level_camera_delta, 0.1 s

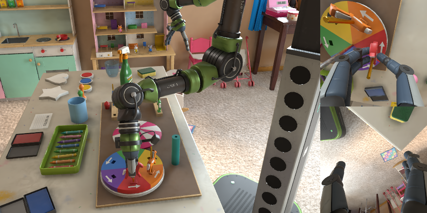R 97 531 1641, -1 100 1, -76 -2 65, 126, tips 0 -75 146, 12 74 147, -12 74 147. L -88 614 685, -1 99 12, 11 12 -99, 12, tips 0 16 144, 12 -14 146, -12 -13 146. Base. Camera 707, 0 50 87, 100 0 0

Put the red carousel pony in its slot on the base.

R500500500 L488478500503506499517t500507500i500491500m500490500 B500500500
